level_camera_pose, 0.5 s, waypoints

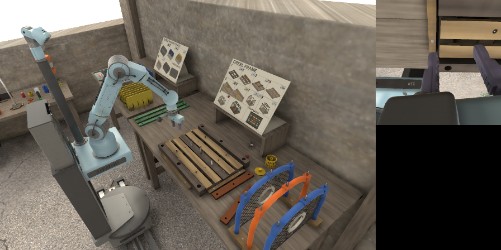R -148 821 1111, 0 100 0, 73 0 -68, 44. Base. Camera 950, -5 60 80, 100 8 0
R463705528500600500573500432044 B500500500

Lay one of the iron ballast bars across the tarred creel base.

B501447500
